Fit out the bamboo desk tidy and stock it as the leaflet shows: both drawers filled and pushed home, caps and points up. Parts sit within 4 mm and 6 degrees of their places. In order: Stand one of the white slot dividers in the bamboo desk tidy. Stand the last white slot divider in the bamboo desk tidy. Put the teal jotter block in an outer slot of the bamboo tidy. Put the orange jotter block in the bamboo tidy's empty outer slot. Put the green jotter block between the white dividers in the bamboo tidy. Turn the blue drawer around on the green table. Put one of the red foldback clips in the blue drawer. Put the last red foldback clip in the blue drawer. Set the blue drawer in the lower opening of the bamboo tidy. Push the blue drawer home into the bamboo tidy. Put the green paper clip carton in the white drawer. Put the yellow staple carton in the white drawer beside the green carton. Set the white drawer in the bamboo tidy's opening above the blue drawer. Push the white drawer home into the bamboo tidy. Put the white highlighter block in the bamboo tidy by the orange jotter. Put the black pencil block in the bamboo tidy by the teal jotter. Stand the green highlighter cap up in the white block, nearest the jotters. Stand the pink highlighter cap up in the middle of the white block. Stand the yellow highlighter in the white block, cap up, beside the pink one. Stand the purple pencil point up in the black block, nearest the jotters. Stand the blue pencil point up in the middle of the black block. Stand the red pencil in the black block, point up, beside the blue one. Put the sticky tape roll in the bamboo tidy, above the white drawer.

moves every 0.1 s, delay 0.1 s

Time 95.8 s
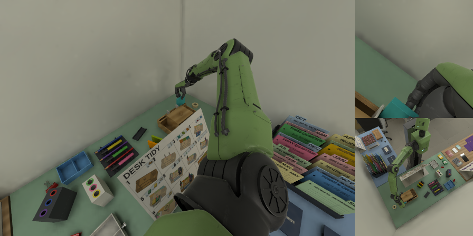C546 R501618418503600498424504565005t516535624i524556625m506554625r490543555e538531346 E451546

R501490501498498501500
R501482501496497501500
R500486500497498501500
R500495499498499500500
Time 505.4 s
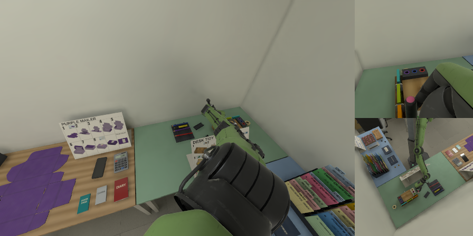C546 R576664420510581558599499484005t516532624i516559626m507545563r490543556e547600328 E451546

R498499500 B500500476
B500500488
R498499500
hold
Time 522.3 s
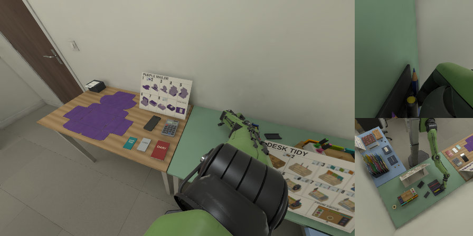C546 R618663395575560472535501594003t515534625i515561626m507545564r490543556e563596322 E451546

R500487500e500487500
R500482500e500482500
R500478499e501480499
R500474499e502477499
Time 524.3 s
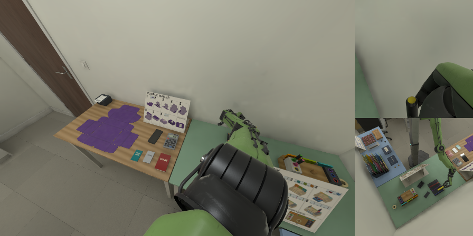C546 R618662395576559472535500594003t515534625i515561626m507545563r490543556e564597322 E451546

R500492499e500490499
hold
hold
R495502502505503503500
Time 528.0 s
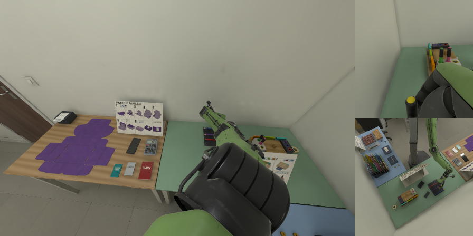C546 R578665413521580556594499467003t515534625i515561626m507545563r490543556e550601326 E451546

B500500426
B500500430
B500500435
B500500443
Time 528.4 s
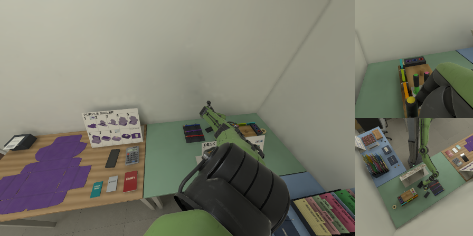C546 R578665413520580556594499467003t515534625i515561626m507545563r490543556e550601326 E451546

R499500500 B500500451
R498500500 B500500462
B500500474
R498499500 B500500487
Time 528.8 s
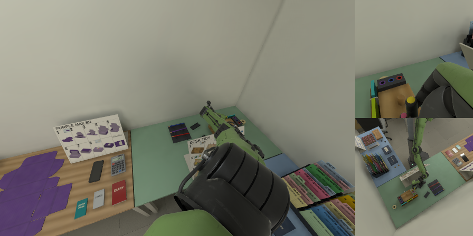C546 R578666413520580557595499467003t515534625i515561626m507545563r490543556e550602326 E451546

R497499500
R498499500
hold
hold
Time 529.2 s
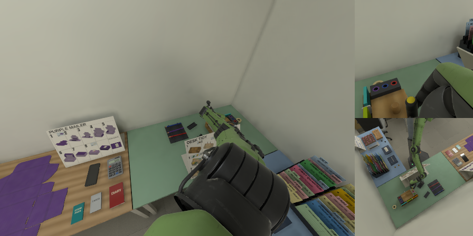C546 R577665413520580557595499467003t515534625i515561626m507545563r490543556e550602326 E451546

R504500500
R507500501
R505499501499500500500
hold
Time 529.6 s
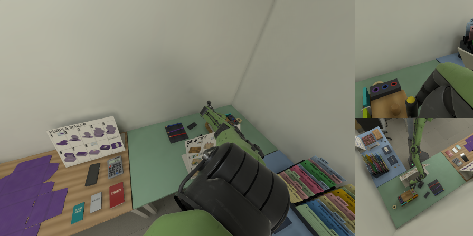C546 R578665413520580556594499467003t515534625i515561626m507545563r490543556e550601326 E451546

hold
hold
hold
R501500499
R502500499
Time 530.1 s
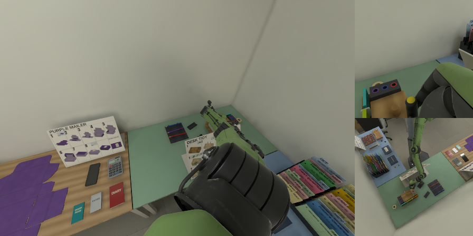C546 R579665413520581556594499467003t515534625i515561626m507545563r490543556e549601326 E451546

hold
R501499499500500500500
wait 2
R499500500500501501500
R498500500
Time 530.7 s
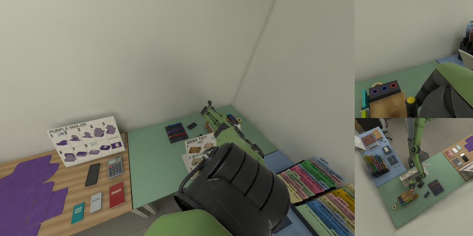C546 R580665413521580556594498467003t515534625i515561626m507545563r490543556e550601326 E451546

hold
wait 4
R499499500
hold
hold
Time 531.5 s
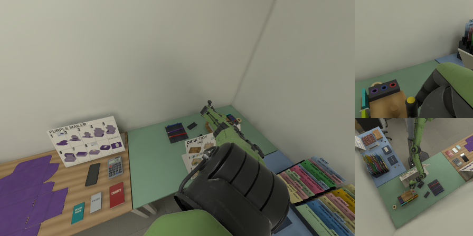C546 R579665413521581555594499466003t515534625i515561626m507545563r490543556e549601327 E451546

hold
R499502500
R499508500e500509500
R500515499e501516500
R500516500e501517500
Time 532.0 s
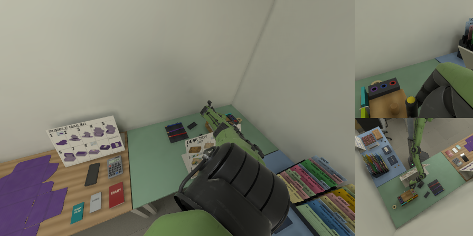C546 R579666413521581555594499466003t515534625i515561626m507545563r490543556e549600327 E451546

R500510501e500511500
hold
hold
hold
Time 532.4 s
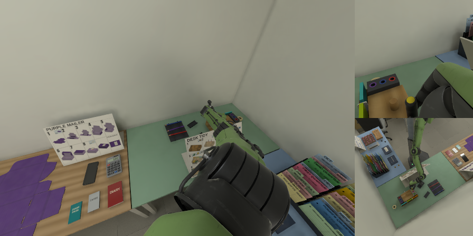C546 R579665413521581555594499466003t515534625i515561626m507545563r490543556e549601327 E451546

hold
hold
R500502500
R500508499e500509500
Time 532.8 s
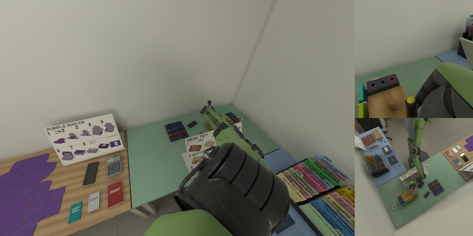C546 R579665413521581555594499466003t515534625i515561626m507545563r490543556e549601327 E451546

R499516499e500517500
R499522500e499521500
R500523501e499522500
R500520501e500521500
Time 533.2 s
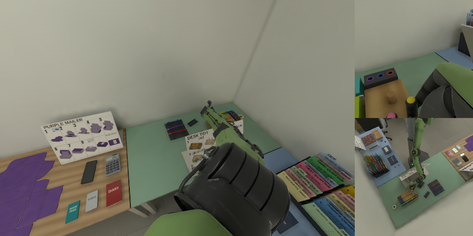C546 R579666413520581555594499466003t515534625i515561626m507545563r490543556e549601327 E451546

R500512500e501514500
hold
R499500499
hold
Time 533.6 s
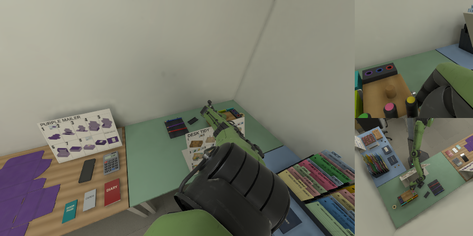C546 R579665413521580556594499466003t515534625i515561625m507545563r490543556e549601327 E451546

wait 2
Rt501505499i501495499
Rt500501500i500499500
Rt500499500i500501500
Rt500497500i500503500
Rt500496500i500504500
Rt500493500i499506500m500500502r500499502
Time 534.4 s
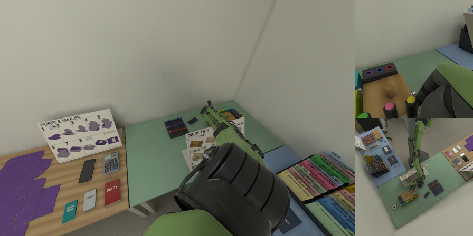C546 R579665413521581555594499466005t515533625i515562626m507545563r490543556e549601327 E451546

Ri499503500r500499505
Rt500497499m500499507r500499505
Rm500499504r500499505
Rr500499505
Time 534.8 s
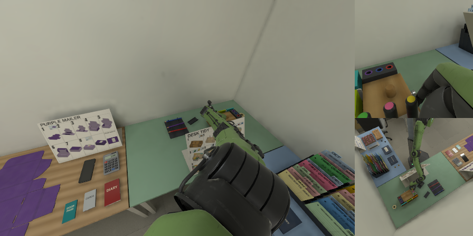C546 R579666413521581555594499466014t515526625i515567626m507544566r490542560e549601327 E451546

Rm500500502r500499504
Rr500499503
hold
Rm499500502
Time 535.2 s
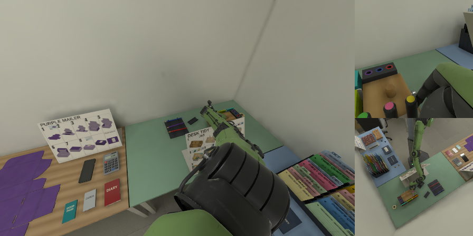C546 R579665413521581555594499466013t515527624i515567626m506543571r490540566e549601327 E451546

Rm499500502
Rm500500502
Rm500500502
R500500500m500500502
Rm500501502
R500500500
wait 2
R500498500
R500493500e500494500
